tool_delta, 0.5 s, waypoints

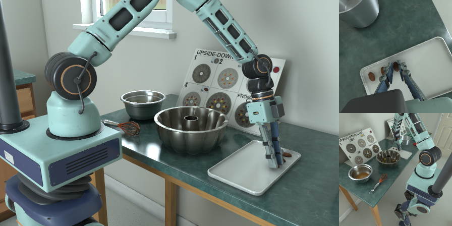R 317 445 832, 22 94 -27, -76 0 -65, 18. Base. Camera 473, 0 34 94, 100 0 0

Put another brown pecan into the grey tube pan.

R510500472499500501498 B500500500
